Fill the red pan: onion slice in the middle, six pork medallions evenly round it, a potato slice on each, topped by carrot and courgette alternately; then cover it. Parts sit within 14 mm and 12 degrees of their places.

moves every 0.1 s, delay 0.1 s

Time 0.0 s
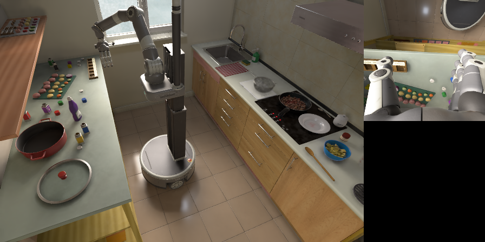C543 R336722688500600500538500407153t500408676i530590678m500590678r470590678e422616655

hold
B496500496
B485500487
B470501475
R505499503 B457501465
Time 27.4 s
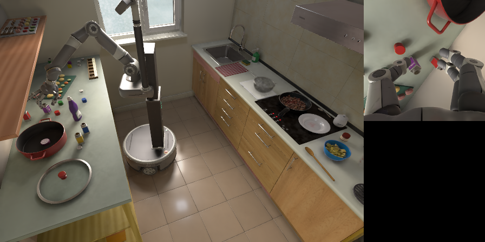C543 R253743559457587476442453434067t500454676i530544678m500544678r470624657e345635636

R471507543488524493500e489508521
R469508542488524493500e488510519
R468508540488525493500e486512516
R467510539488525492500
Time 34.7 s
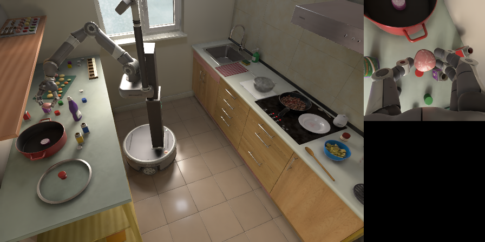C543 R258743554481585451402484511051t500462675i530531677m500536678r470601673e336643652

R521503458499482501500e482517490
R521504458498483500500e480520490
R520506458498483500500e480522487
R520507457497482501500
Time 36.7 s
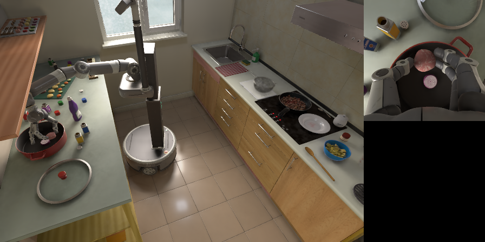C543 R291749485536587467440495420051t500462675i530531677m500536678r470601673e326689586

hold
hold
R499507501502500502500
R499516502505500505500
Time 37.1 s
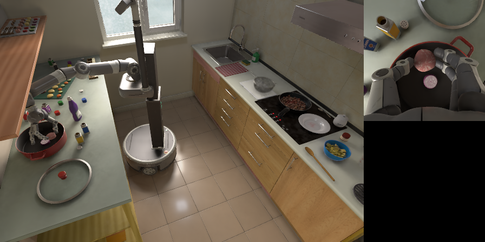C543 R291749485536588468440495420051t500462675i530531677m500536678r470601673e326690586

R500526501508499507500
R500532501509499507500
R500534500506500505500
R499531500503500503500
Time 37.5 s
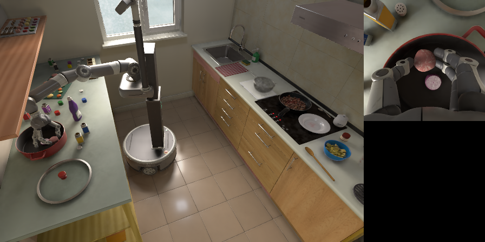C543 R291762485528593478441499419051t500462675i530531677m500536678r470601673e329693581

R499522501
R501514500
R500506500
hold
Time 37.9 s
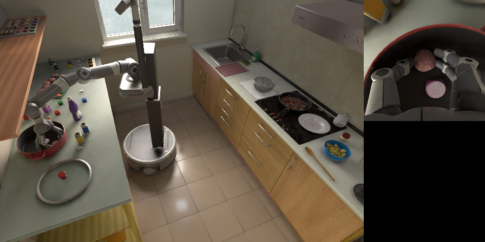C543 R291770485527594480441499419051t500462675i530531677m500536678r470601673e329697580

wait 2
Rt500502500m500497500
Rt500499500m500499500
Rt500498500i500502500m500501500
Rt500497500i500503500m500503500
Rt500496500i500505500m500504500
Rt500495500i500508500m500505500r500506497
Rt500494501i500508501m500503500r500513493
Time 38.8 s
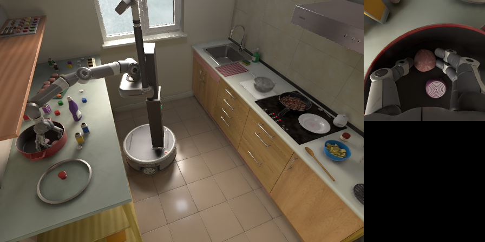C543 R290770485526594480441499419056t500460675i530534677m500539678r470601673e329697580

Rt500494501r500519487
Rt500495501r500516488
Rt500496500r500511491
R500496500r500506495
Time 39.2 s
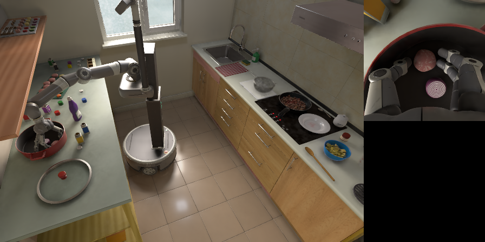C543 R290770485526594480441499419064t500455676i530541678m500542678r470618662e329697580

R500488500499500501500
R500481500498501504500t500502500r500502499e494477517
R501479501496501507500t500503500
R501479501494501510500
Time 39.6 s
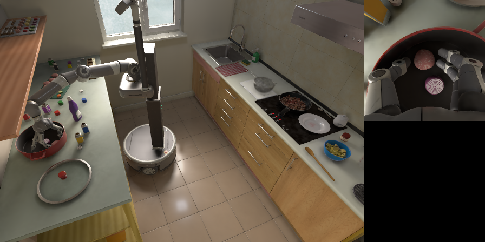C543 R290765485522595478441495420066t500453676i530541678m500542678r470625657e327688586

R500479504494502511500
R497479512494503513500
R494479519493503514500t500501500
R492478526493502514500
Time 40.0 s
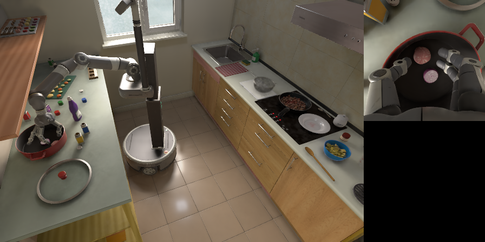C543 R289757487506595470441479422064t500455676i530541678m500542678r470625657e326673597

R488477535495502515500
R484478542497502514500
R482481546499502511500
R480485547500502509500t500499500i500502500m500501500e512474535
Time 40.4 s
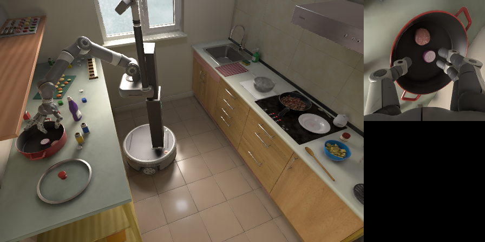C543 R284747502484591462445460427064t500455676i530541678m500542678r470625657e331653615

R479489547501501507500e510480532
R479493548502501505500e510484528
R478495548503501505500m500501500e509487525
R478497547503505503500
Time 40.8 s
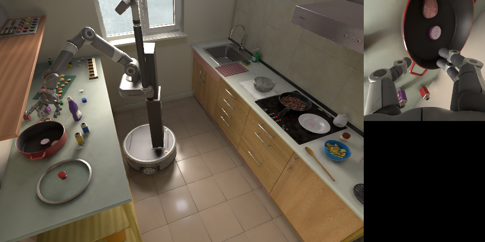C543 R273742526471589464449454428065t500455676i530543678m500543678r470625657e337642632

R477499547501511499500
R477501548498517496500
R477502548497522495500
R477502548496524494500
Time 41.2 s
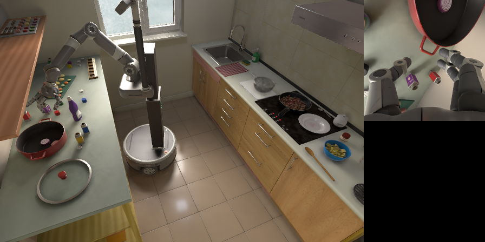C543 R263741547467589469434454440065t500455676i530543678m500543678r470625657e341638640

R477503547496525494500
R477504548496525495500e503498512
R477504547496525495500
R477504547495525496500
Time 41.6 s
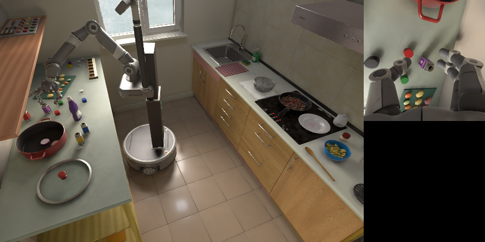C543 R254743566464590475415457468065t500455676i530543678m500543678r470625657e342636645

R477504547495525497500
R478504548495524497500
R477505547495524497500
R477506547494525497500
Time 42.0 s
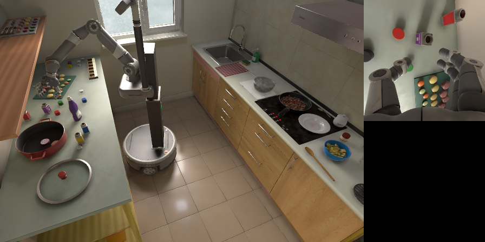C543 R244744587461591482408462506065t500455676i530543678m500543678r470625657e343636648

R477506547494525498500
R477506547495525499500
R477507547494525500500e493506508
R476507547494524500500
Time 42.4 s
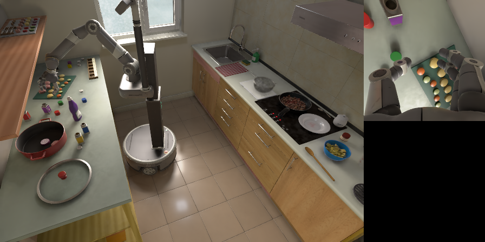C543 R234747608459591489416468544065t500455676i530543678m500543678r470625657e341638651

R477508548494524500500
R477507546494525501500
R477507546493525501500
R477507547493524501500
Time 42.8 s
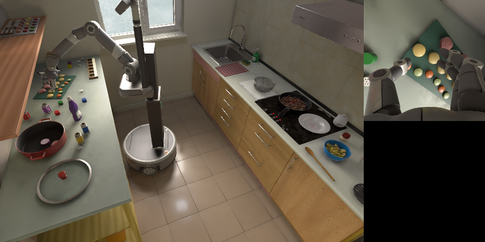C543 R223751629457590496439474575065t500455676i530543678m500543678r470625657e337641654

R477507548493524501500
R477506547493524502500
R477505546493525502500e487515508
R478505547493525502500e486517509
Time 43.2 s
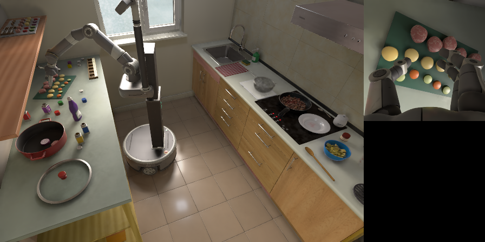C543 R213754651455590502472483594065t500455676i530543678m500543678r470625657e332647658

R478505549494524502500
R477504548493524503500
R477503547493524503500
R478503548493524502500
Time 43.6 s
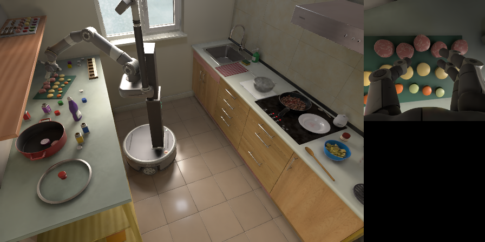C543 R202756675456589510514496599065t500455676i530543678m500543678r470625657e323659662

R477503547493524502500
R478503545495521502500
R481503540499514501500
R485504531501508499500
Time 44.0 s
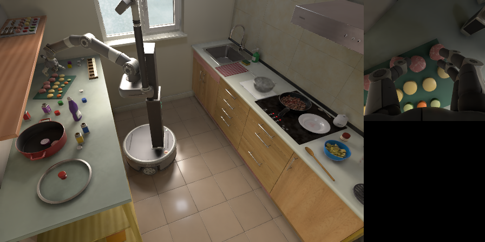C543 R193757693458589515544505590065t500455676i530543678m500543678r470625657e316671665

R490506519502504497500
R495509509502501497500
R498513502502500497500
R499512501
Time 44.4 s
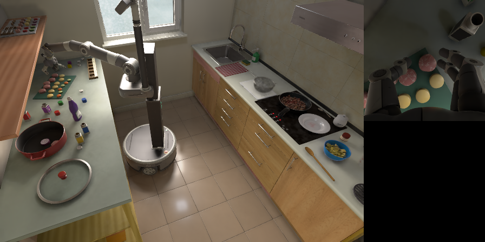C543 R189760703463591520551502586065t500455676i530543678m500543678r470625657e310687666

hold
R500500500
hold
hold
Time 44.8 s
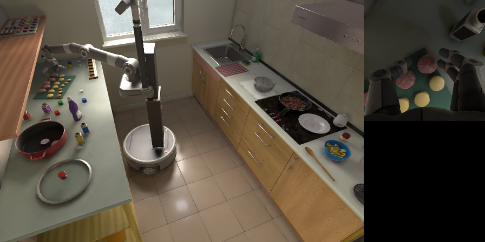C543 R189763703464591521551500586065t500455676i530543678m500543678r470625657e309691666

R500495500
R502489501500500499500
R507486502499500499500
R511488503498500499500
